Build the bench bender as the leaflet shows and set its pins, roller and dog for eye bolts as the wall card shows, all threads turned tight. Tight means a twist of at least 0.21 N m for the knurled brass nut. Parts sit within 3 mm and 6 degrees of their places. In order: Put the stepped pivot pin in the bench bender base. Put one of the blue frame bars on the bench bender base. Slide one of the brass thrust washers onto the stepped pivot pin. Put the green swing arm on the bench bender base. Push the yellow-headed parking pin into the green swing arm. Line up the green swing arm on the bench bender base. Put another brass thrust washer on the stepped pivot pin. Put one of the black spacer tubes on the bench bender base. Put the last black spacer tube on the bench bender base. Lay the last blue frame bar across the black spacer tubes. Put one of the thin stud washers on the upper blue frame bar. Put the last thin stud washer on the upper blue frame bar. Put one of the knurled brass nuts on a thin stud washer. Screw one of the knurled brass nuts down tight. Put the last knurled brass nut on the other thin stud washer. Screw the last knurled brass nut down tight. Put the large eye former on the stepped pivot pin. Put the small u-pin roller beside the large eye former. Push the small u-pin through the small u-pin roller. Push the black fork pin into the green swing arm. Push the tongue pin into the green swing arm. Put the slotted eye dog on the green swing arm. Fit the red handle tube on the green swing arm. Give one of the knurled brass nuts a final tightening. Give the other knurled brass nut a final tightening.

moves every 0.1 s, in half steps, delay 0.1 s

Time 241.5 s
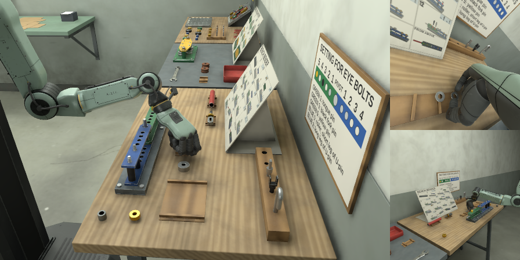C530 R485656477500600500575500434011t522534629i524577630m508552589r487548580e374609484

Rt500503500i501495500
Rt500504500i501495500
Rt500500499i500498499r500500499
Rt500502498i500497497m500500496r500500496
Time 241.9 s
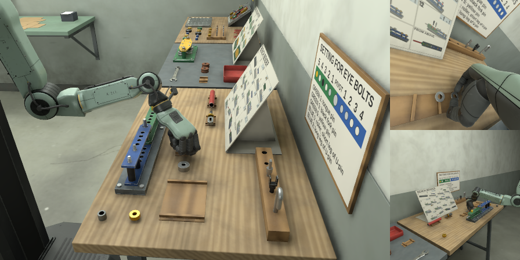C530 R485656476500600500575500434007t522536629i524573631m508552589r487548580e374609484

hold
Rt501504499i501495498m500500496r500500496
Rt500503499i501495499m500500496r500500497
Rm500500496r500500497
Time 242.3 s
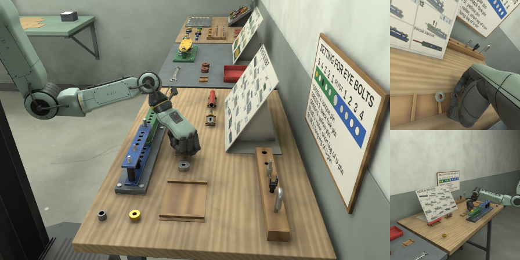C530 R485656477500600500575500434007t523536628i524573630m508552585r487549575e374609484

Rm500500496r500500497
Rm500500496r500501497
R500498500
R500486500
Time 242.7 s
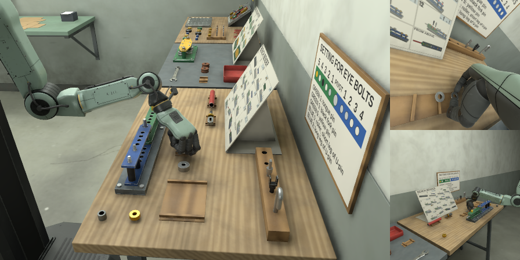C530 R485656476500600500575500434007t522536629i524573631m508553580r487549571e374609484

R497470499m500501499r500501498
R487454492500494500500
R472446479500486500500
R455444464500478500500
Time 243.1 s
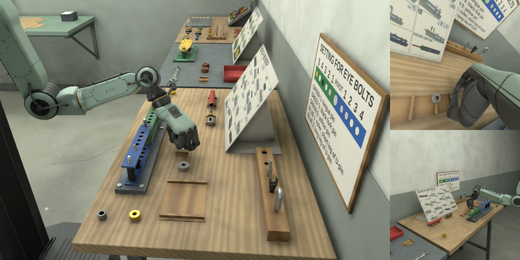C530 R484650476500600500576500435008t522536629i524573631m508553578r487550570e373609484

R441446454500470500500
R434450450500466500500
R434450450501464502500
R436450449501466502500
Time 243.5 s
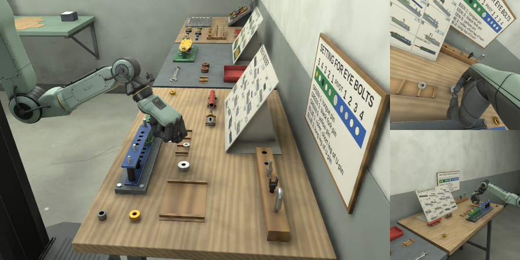C530 R469636465500600500590500457008t522536629i524573631m508553578r487550569e359611481

R437450449501466502500
R438454450499468503500
R441460454498470501500
R456488466501476502500
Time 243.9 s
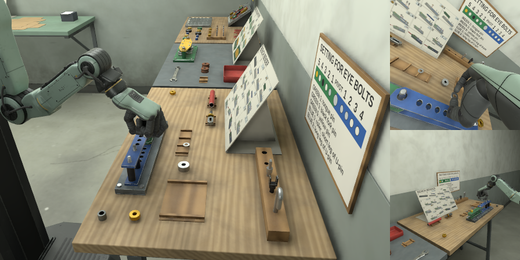C530 R455626454500600500598500481008t522536629i524573631m508553578r487550569e354611481

R472516477501484502500
R486526488
R496522495
R499514498
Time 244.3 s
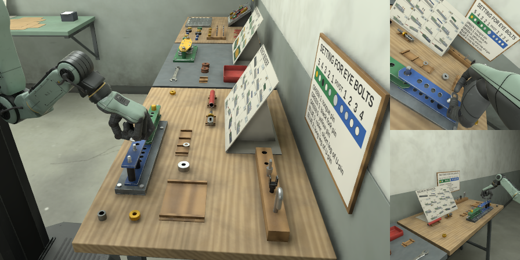C530 R450627450500600500600500491008t522536629i524573631m508553578r487550569e352611482

R500506500501500502500
hold
hold
hold
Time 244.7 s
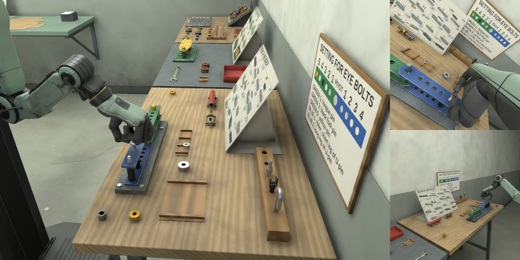C530 R450629450499600500600501492008t522536629i524573631m508553578r487550569e352611482

hold
R500500500494500495500
R500502500491500492500
R498506501
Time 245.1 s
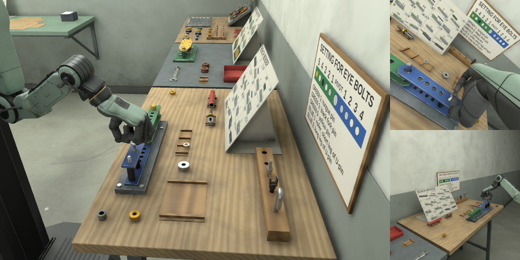C530 R450629450502600497600498491008t522536629i524573631m508553578r487550569e349611483

R498510501497500497500
R500512500
R500512500
R500512500
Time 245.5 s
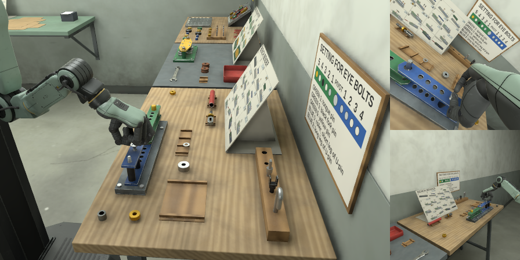C530 R450632450503600496600496492008t522536629i524573631m508553578r487550569e347611484

R500512500
R500512500
R500512500
R500510500
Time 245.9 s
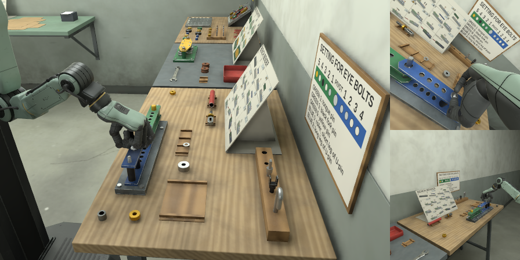C530 R450634450503600496600496492008t522536629i524573631m508553578r487550569e346611485

R500508500
hold
hold
hold
Rt500501500i500497499
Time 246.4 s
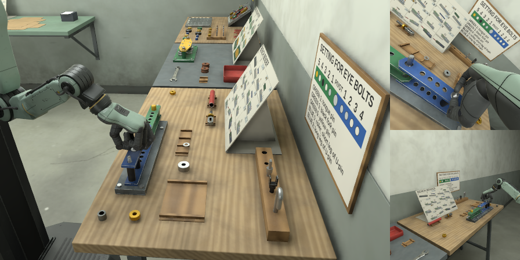C530 R450635450504600496600496492008t522536629i524573631m508553578r487550569e346611485

Rt500501500i500499500
Rt500499500i500501500
hold
Rt500498500i500502500
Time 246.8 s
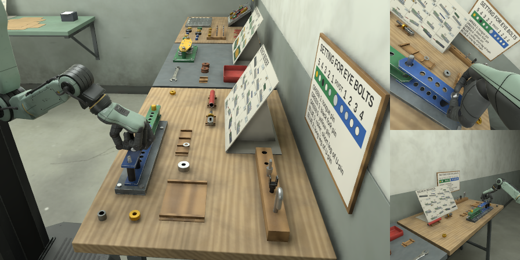C530 R450635450504600496600496492008t522536629i524573631m508553578r487550569e346611485

Rt500498500i500503500
Rt500494501i499507501m500500501r500500501
Rt500491502i498511500m500499505r500499505
Rt500491502i498511500m500500507r500499507
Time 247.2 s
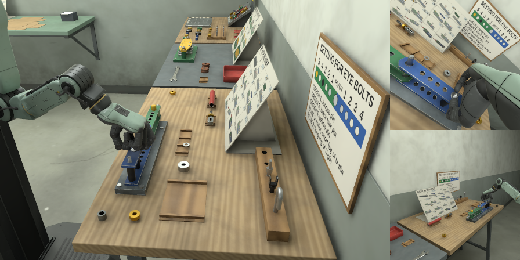C530 R450635450504600496600496492012t522534628i524575630m508553578r487550569e346611485

Rt500494500i499508500m500500507r500499507
Rt500496500i500501500m500500506r500499505
Ri501497500r500499503
Ri500496500m500500503
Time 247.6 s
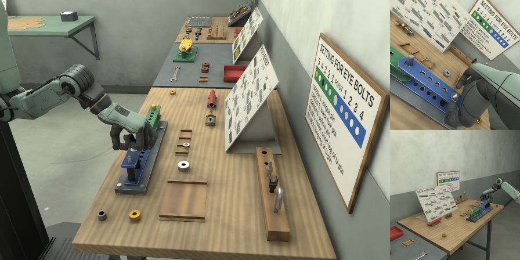C530 R450636450503600496600496492024t522526628i522585630m508553588r487549578e346611485

Rt500501500r500500501
Rt500504500i500499500m500500501
Rt500505500r500500501
R500490500t500504500
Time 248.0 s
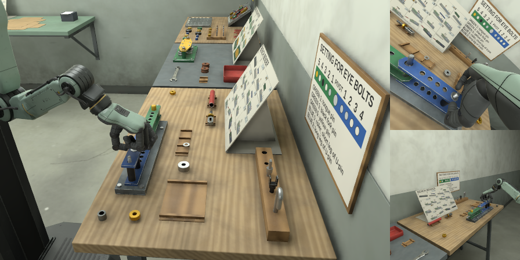C530 R450636450503600496600496492021t522527629i523582630m508553590r487548579e346611485

R500466500t500504499
R511454509500494500500t500501500i500501500
R533474531501482502500
R554498550501470504500t500499500
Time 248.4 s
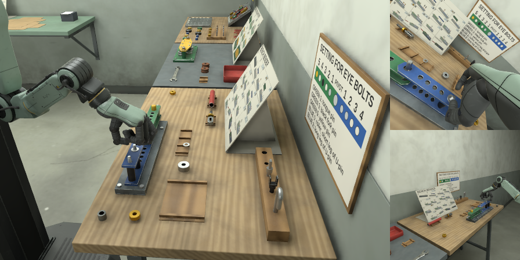C530 R450630450504600496600496493018t522531628i523582630m508553590r487548580e348611484

R565512559503464503500
R567518560503464501500
R566520563503462501500
R566520563503462501500
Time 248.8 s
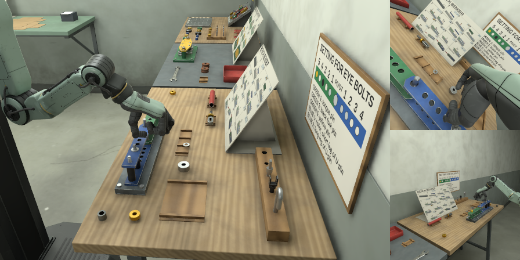C530 R466632464502600497598499522019t522530629i523583631m508553590r487548580e364611478

R568520562503462501500
R568520562503462501500
R566520561503464501500
R559526553502468499500
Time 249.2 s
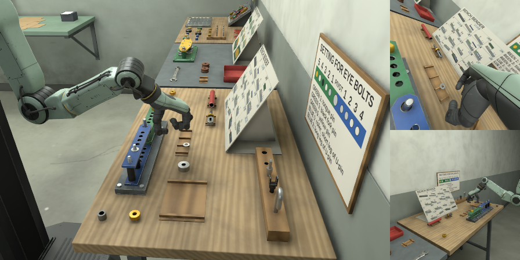C530 R479636477500600498589500546019t522530629i523583631m508553590r487548580e376609477

R541540537502476499500
R524548522502486499500
R509540510
R503526501
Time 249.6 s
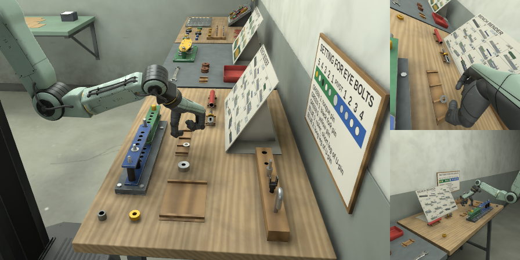C530 R489644486499600499578501562019t522530629i523583631m508553590r487548580e386606477

R499512498
hold
hold
hold
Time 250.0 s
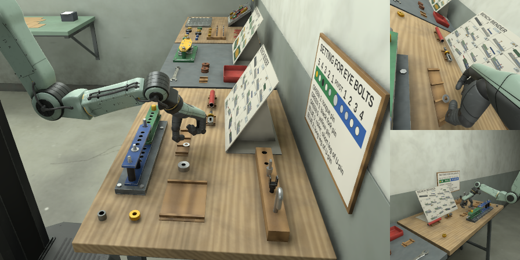C530 R489647486500600499578500562019t522530629i523583631m508553590r487548580e385606477

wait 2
R495516506
R491530511503500501500
R493534511
R496530508
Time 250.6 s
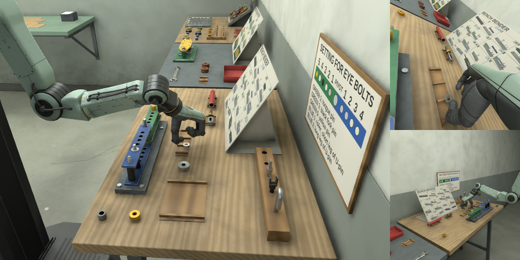C530 R488651487500600500578500562019t522530629i523583631m508553590r487548580e383607477

R497524503
R498518501
hold
R500502500
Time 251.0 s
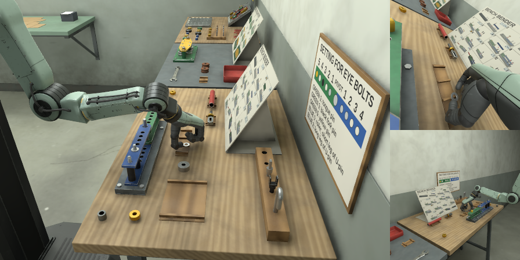C530 R487656488500600501578500562019t522530629i523583631m508553590r487548580e382607477

Rt500502500i500498500
Rt500505500i500495500
hold
Ri501495500
Ri501495500
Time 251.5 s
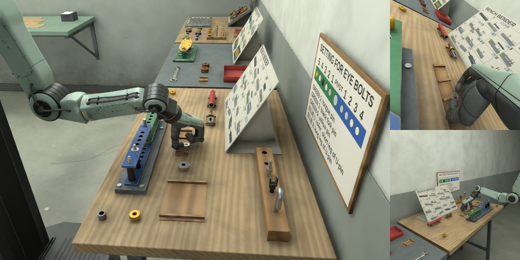C530 R487656488500600501578500562013t522534629i523579631m508553590r487548580e382607477

Rt500501500i501495500
Rt500502500i500495500
Rt500503500i500495500
Rt500499500i500499500
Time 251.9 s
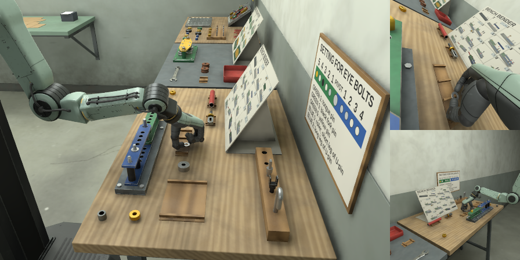C530 R487656488500600501578500562008t522536629i524574631m508553590r487548580e382607477

Rt500501499i500498499m500500498r500500498
Rt500502499i500497498m500499496r500500496
Rt501504498i501496498
Rm500500496r500500496
